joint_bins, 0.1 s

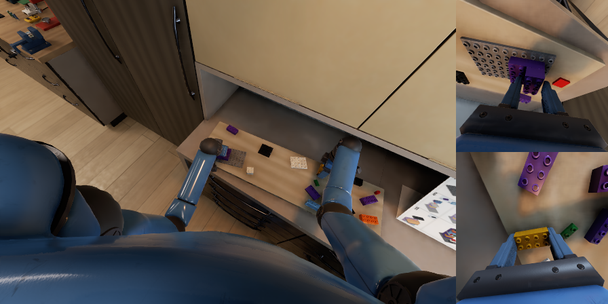R joints 16 26 65 0 -91 -86, 571 -355 786, 0 0 -100, -94 34 0, 62. L joints -7 1 100 -2 -71 5, 551 162 816, 50 -3 -87, 5 100 0, 41. Torso joints 686. Base. Camera 96 16 1596, 50 12 -86, 23 -97 0

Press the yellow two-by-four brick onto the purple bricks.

128 128 128 128 128 128 141 128 128 128 128 128 128 112 128 128 128 128
